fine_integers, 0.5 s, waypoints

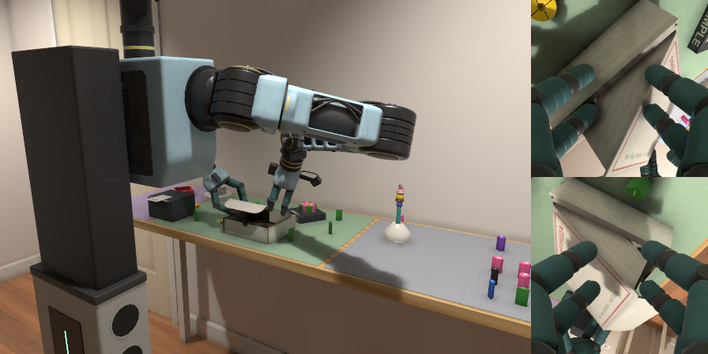R 426 -93 916, 21 38 -90, -90 -29 -33, 33, tips 19 -24 131, 19 24 131, -19 25 131, -19 -25 131. L 455 87 874, 26 -56 -78, 74 -40 53, 37, tips 19 27 131, 19 -27 131, -19 -26 130, -19 29 131. Base. Camera -497 -673 1245, 81 55 -22, 56 -83 -1
42622,-9252,91552,-22125,15299,625,3254,1869,-2444,13143,1857,2429,13148,-1857,2511,13074,-1857,-2491,13113,45468,8743,87384,21907,11466,-469,3743,1857,2690,13125,1857,-2673,13134,-1857,-2634,12992,-1857,2884,13055,0,0,0

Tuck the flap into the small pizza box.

38872,-1029,93265,-21100,20794,-2218,3212,1869,-2374,13137,1857,2436,13142,-1857,2515,13071,-1857,-2456,13113,45757,8865,87002,21859,11206,-303,3758,1857,2658,13122,1857,-2646,13130,-1857,-2897,13111,-1857,2632,13120,2,-3,1
